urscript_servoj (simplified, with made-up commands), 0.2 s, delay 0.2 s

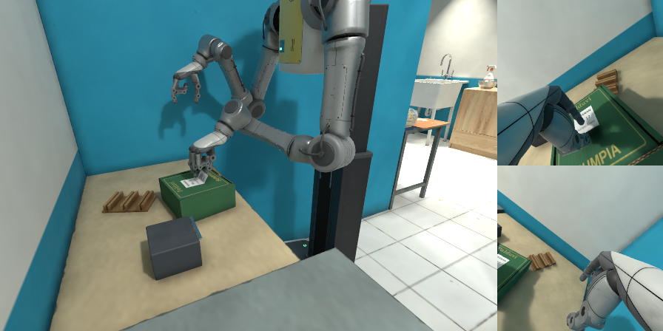R joints 11 16 -22 144 9 -106 22, 480 -179 313, 9 2 -100, 96 26 9, 44, tips 12 10 134, 16 92 135, 7 47 81, -11 43 72. L joints 1 12 -54 110 -37 -89 76, 452 91 109, 15 6 -99, -91 -39 -16, 9, tips 15 -32 134, 17 -66 135, 7 -47 73, -11 -44 67. Torso joints 892. Base. Camera 454 915 467, -18 -91 -38, -98 21 -2
right: servoj([0.1980, 0.2839, -0.3869, 2.5141, 0.1582, -1.8469, 0.3753])
right: rq_move(148)
right: set_thumb([0.012, 0.010, 0.134])
right: set_index([0.016, 0.092, 0.135])
right: set_middle([0.007, 0.047, 0.081])
right: set_ring([-0.011, 0.043, 0.072])
left: servoj([0.0216, 0.2153, -0.9507, 1.9142, -0.6448, -1.5615, 1.3256])
left: rq_move(233)
left: set_thumb([0.015, -0.032, 0.134])
left: set_index([0.017, -0.066, 0.135])
left: set_middle([0.007, -0.047, 0.073])
left: set_ring([-0.011, -0.044, 0.067])
set_torso([0.892])
set_base([0.000, 0.000, 0.0000])

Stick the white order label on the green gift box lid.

right: servoj([0.1971, 0.2839, -0.3877, 2.5145, 0.1576, -1.8467, 0.3753])
right: set_thumb([0.011, 0.010, 0.134])
right: set_ring([-0.011, 0.043, 0.071])
left: servoj([0.0687, 0.1838, -0.8370, 1.9367, -0.3609, -1.6608, 1.2128])
left: rq_move(220)
left: set_thumb([0.015, -0.028, 0.135])
left: set_index([0.017, -0.069, 0.135])
left: set_middle([0.007, -0.047, 0.078])
left: set_ring([-0.011, -0.044, 0.070])
set_base([0.000, 0.000, -0.0002])
